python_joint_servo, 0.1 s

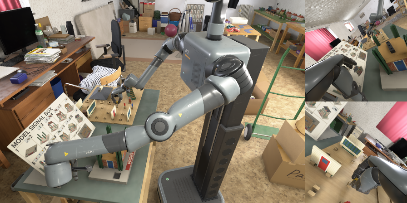R joints -7 73 -41 100 -2 -33 93, 468 -450 61, 7 -2 -100, 93 -35 7, 2, tips 17 36 123, 24 55 124, 6 55 125, -13 40 59. L joints 58 20 -24 28 92 -74 -88, 684 126 154, 3 -27 -96, -13 95 -27, 96, tips 17 13 122, 29 -106 123, 6 -107 125, -18 -107 121. Torso joints 781. Base. Camera 475 682 829, -20 -80 -57, -97 23 1
right.servo_j([-0.114, 1.276, -0.715, 1.737, -0.026, -0.570, 1.626])
right.gripper.move(0.002)
right.move_thumb(0.017, 0.036, 0.123)
right.move_index(0.024, 0.055, 0.124)
right.move_middle(0.006, 0.055, 0.125)
right.move_ring(-0.013, 0.040, 0.059)
left.servo_j([1.019, 0.352, -0.416, 0.494, 1.610, -1.297, -1.533])
left.gripper.move(0.096)
left.move_thumb(0.017, 0.013, 0.122)
left.move_index(0.029, -0.106, 0.123)
left.move_middle(0.006, -0.107, 0.125)
left.move_ring(-0.018, -0.107, 0.121)
torso.move(0.781)
base.move(0.000, 0.000, 0.000)

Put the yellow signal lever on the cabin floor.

right.servo_j([-0.128, 1.364, -0.688, 1.859, 0.040, -0.629, 1.625])
right.gripper.move(0.000)
right.move_thumb(0.018, 0.048, 0.119)
right.move_index(0.024, 0.050, 0.122)
right.move_middle(0.006, 0.047, 0.121)
right.move_ring(-0.013, 0.041, 0.057)
left.servo_j([1.020, 0.352, -0.416, 0.491, 1.610, -1.297, -1.535])
